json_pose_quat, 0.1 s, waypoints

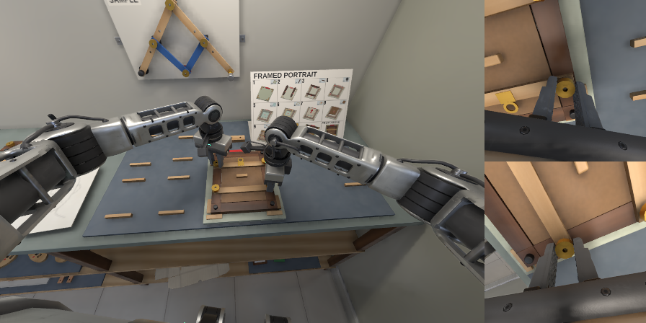R 446 -46 62, 0 0 -100, 100 -5 0, 23. L 520 144 62, 0 0 -100, 28 96 0, 23. Base. Head 6 48. Camera 118 9 526, 67 7 -74, 11 -99 0
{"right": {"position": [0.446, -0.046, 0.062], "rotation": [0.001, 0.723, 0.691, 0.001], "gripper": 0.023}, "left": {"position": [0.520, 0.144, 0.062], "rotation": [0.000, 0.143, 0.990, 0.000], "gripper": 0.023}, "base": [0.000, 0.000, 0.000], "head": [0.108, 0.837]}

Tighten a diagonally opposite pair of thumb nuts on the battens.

{"right": {"position": [0.447, -0.045, 0.063], "rotation": [0.001, 0.709, 0.705, 0.001], "gripper": 0.034}, "left": {"position": [0.520, 0.145, 0.063], "rotation": [0.000, 0.142, 0.990, -0.001], "gripper": 0.034}, "head": [0.111, 0.837]}
